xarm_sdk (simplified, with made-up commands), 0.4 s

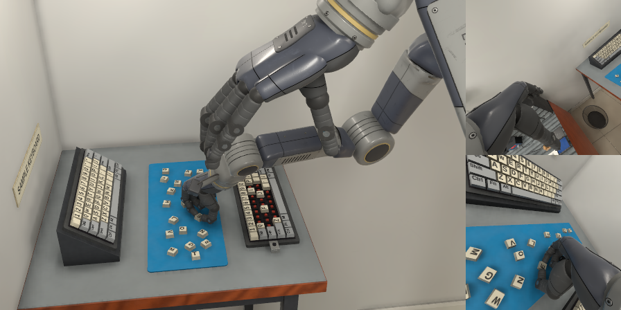R 564 -213 1, 0 0 -100, 72 -70 0, 5, tips 17 31 107, 18 59 109, 6 43 74, -10 40 66, -22 39 59. L 454 274 475, 0 0 -100, -100 0 0, 96, tips 15 12 123, 21 -106 124, 4 -106 125, -12 -107 122, -28 -104 102. Base. Camera 498 743 750, -1 -85 -52, -100 1 0
right.set_servo_cartesian([563.6, -212.6, 1.1, -179.9, 0.3, 45.9])
right.set_gripper_position(43)
right.move_thumb(16.9, 31.1, 107.1)
right.move_index(18.0, 58.9, 109.1)
right.move_middle(6.0, 43.2, 74.3)
right.move_ring(-10.1, 40.0, 65.8)
right.move_little(-21.7, 39.2, 59.4)
left.set_servo_cartesian([453.8, 274.3, 474.6, 179.9, -0.1, -90.0])
left.set_gripper_position(850)
left.move_thumb(15.1, 12.0, 123.1)
left.move_index(21.1, -105.7, 124.2)
left.move_middle(4.0, -106.2, 125.3)
left.move_ring(-12.5, -106.9, 121.5)
left.move_little(-28.1, -104.4, 102.2)
base.move(0.0, 0.0, 0.0)

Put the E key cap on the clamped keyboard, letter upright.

right.set_servo_cartesian([552.9, -212.0, 28.7, -179.9, -0.4, 42.9])
right.set_gripper_position(0)
right.move_thumb(17.7, 37.5, 103.8)
right.move_index(19.2, 51.0, 105.2)
right.move_middle(6.1, 43.2, 69.7)
right.move_ring(-10.1, 40.0, 61.3)
right.move_little(-20.2, 39.2, 55.3)
left.set_servo_cartesian([453.9, 274.3, 474.5, 179.8, -0.1, -90.0])
